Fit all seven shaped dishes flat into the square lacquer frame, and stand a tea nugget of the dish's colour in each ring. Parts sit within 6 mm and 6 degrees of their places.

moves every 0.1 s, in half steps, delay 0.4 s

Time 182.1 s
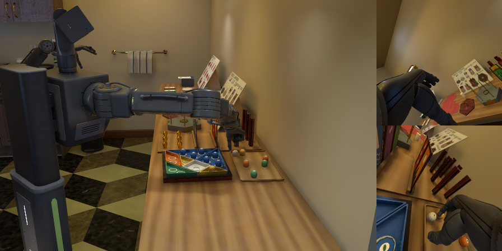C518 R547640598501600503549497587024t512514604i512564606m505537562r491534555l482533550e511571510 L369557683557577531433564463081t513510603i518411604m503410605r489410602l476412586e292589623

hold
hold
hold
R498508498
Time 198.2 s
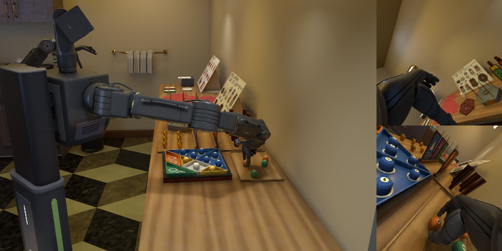C518 R558650575499600505490495599021t512516604i512562606m505537562r492534556l482533550e510580506 L369557682557577531433564463081t513510603i518411604m503410605r489410602l476412586e292589623

Rt501506499i501494498m500500499r500500499
Rt501510497i501490497m500500497r500500497l500500498
R500496498t501511497l501500498
R498480498i502490498m500500497r500500498
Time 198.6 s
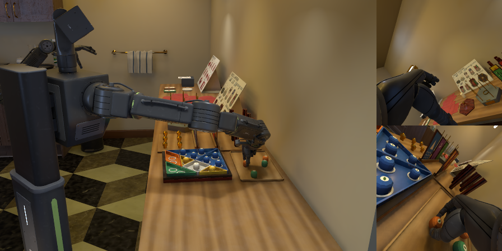C518 R557650575499600505490495599013t512521605i512557606m505537562r492534556l482533550e510580506 L369557682557576531433564463081t513510603i518411604m503410605r489410602l476412586e292589623

R498460498i502490498m500500497r500500498l501500498
R490440498500498500500r500500498e501468480
R478432499500496500500m500500497r500500498l500500498e498458471
R454442499500490500500
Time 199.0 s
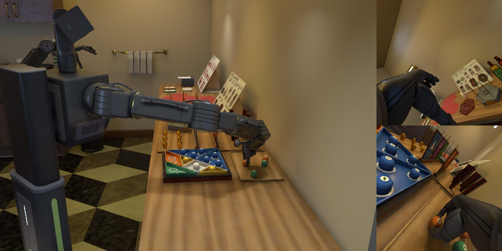C518 R558650575499600505490495599011t513522604i512556605m505537560r492534553l482533548e510580506 L369557682557577531433564463081t513510603i518411604m503410605r489410602l476412586e292589623

R427462499500486500500m500500498r500500498l500500498
R393484498500478502500m500500498r500500498
R367494498500474502500
R346498498500470502500
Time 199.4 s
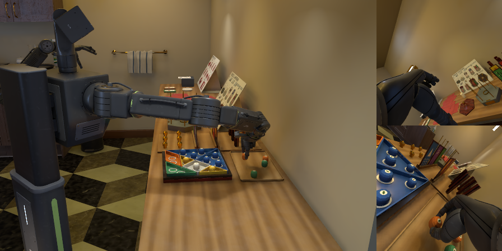C518 R556640575500600505488495599011t513522604i513556605m505537556r492534551l483533546e510576503 L369557682557576531433564463081t513510603i518411604m503410605r489410602l476412586e292589623

R338498499502468502500m500501499r499501499l500501499
R334498499502468502500
R334498499502466502500
R334498499500466502500e495496483
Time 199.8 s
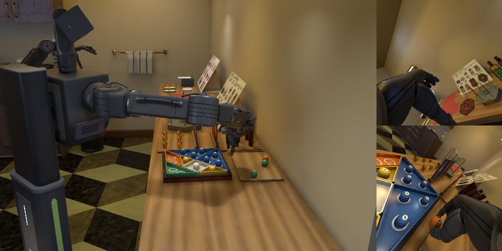C518 R538637575499600505476495597011t513522604i513556605m505537554r492534549l482533544e508572494 L369557682557577530433564463081t513510603i518411604m503410605r489410602l476412586e292589622

R340500500500468502500r500501499l500501499e501494496
R359500498500472502500
R383502498500476502500
R413502497500482502500
